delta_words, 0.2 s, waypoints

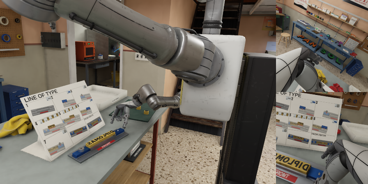R -88 469 1007, -27 90 -35, -80 0 60, 47, tips 12 10 136, 18 95 138, 5 52 107, -11 44 71. L -270 -46 824, -18 57 80, 95 -11 29, 104, tips 9 10 133, 25 -112 135, 6 -113 135, -11 -113 131. Base. Camera 542, 1 27 96, 100 -4 0

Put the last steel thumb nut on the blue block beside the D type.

R right 0 open 54t497480497i506517497m500554528r500500500 L right 0 B500500500
